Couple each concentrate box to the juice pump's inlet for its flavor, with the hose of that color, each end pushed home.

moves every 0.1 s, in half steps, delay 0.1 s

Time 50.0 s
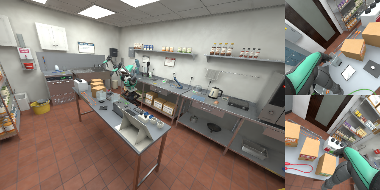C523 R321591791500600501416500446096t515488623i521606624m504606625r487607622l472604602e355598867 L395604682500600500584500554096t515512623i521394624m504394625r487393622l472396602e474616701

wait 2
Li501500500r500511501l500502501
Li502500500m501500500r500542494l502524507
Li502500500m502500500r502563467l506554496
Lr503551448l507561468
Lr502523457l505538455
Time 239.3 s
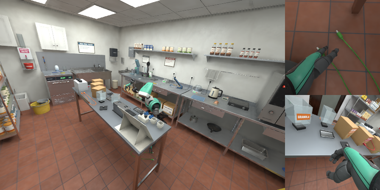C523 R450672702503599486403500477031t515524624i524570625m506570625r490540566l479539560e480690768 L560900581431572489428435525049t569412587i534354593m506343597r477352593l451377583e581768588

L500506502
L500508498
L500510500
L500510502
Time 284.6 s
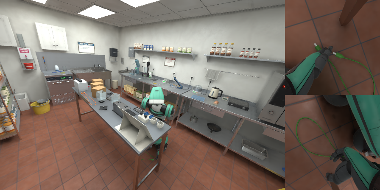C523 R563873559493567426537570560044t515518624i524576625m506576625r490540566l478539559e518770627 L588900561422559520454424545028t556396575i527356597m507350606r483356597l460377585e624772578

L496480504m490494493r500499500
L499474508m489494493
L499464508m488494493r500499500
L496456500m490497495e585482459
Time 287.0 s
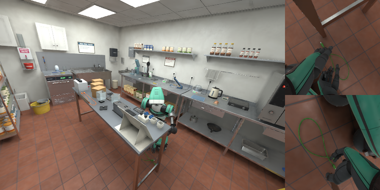C523 R563873558493567426537570561044t515518624i524576625m506576625r490540566l478539559e517770627 L565846550434567534456429555032t556396575i527356597m502342595r485353593l460377585e625729522

L492490499e498494498
Lm501502503e502500500
hold
Lr500500499
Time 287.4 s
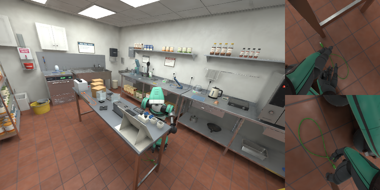C523 R563873558493567426537570561044t515518624i524576625m506576625r490540566l478539559e518770626 L563844550435567535457429555030t556396575i527356597m505346602r483354597l460377585e624727521

L502500498500498500500
L509504495500494500500r499500500
L517508492502486500500
L530516485506476501500r500501501
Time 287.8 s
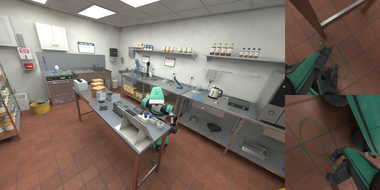C523 R563873559493567426537570561044t515518624i524576625m506576625r490540566l478539559e518770626 L564845549434567534455429554030t556396575i527356597m505347602r482354597l460377585e625728521

L540520478508468501500
L547524477508464501500
L549524477508462501500
L549526475508462501500
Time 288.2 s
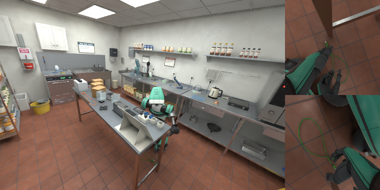C523 R563873558493567426537570561044t515518624i524576625m506576625r490540566l478539559e518770626 L572849545427565521445426539030t556396575i527356597m505347602r482355598l460377585e633731522

L549524475508462501500
L547524477508462501500e554520520
L547524475508460501500e560524526
L549524475508460501500
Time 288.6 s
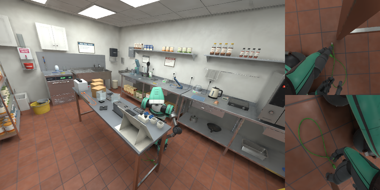C523 R563873559493567426537570561044t515518624i524576625m506576625r490540566l478539559e517770626 L582854539423564505438424518030t556396575i527356597m505347602r482355597l460377585e644735526

L549524475508462501500
L546524479508462501500
L546526481506462501500
L544526486506462503500
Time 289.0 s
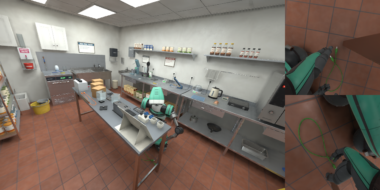C523 R563873558493567426537570561044t515518624i524576625m506576625r490540566l478539559e517770627 L592859534424563487437423496030t556396575i527356597m505347602r482355597l460377585e653738530

L543526490506462503500
L543526496504460500500
L542526502502460500500
L542528506502460500500
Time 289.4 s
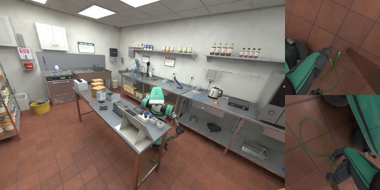C523 R563873558493567426537570561044t515518624i524576625m506576625r490540566l478539559e517770627 L601865531429563468441422476030t556396575i527356597m505347602r482355597l460377585e658742536

L539528510502462500500
L537528514500462500500
L536528518500460502500
L536530522500460502500
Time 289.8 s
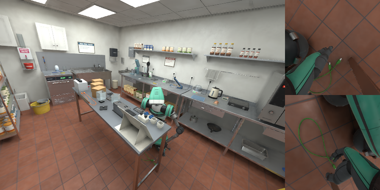C523 R563873559493567426537570561044t515518624i524576625m506576625r490540566l478539559e517770627 L609871533440563450451422461030t556396575i527356597m505347602r482355597l460377585e662747543

L538530522498460500500
L536530522498462500500
L536530522500462500500
L536530522500460500500
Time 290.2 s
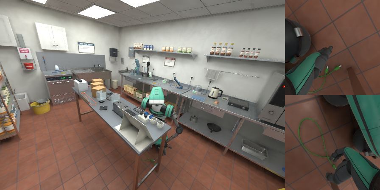C523 R563873559493567426537570561044t515518624i524576625m506576625r490540566l478539559e517770626 L617877536456562435464421449030t556396575i527356597m505347602r482355597l460377585e664753551

L536528522498460500500
L534528522498460500500
L536530520498462500500
L536530520500462502500
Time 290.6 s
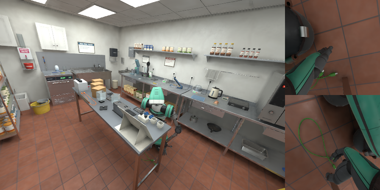C523 R563873559493567426537570561044t515518624i524576625m506576625r490540566l478539559e517770626 L625883540476561425480421442030t556396575i527356597m505347602r482355597l460377585e664758559

L534530520500462502500
L532528519500462500500
L528526517500466500500
L523518512500474500500
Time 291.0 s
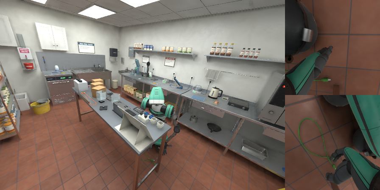C523 R563873559493567426537570561044t515518624i524576625m506576625r490540566l478539559e517770627 L633890544496561421497420440030t556396575i527356597m505347602r482355597l460377585e661762566

L515512508500484500500
L508504505500492500500
hold
L500500500
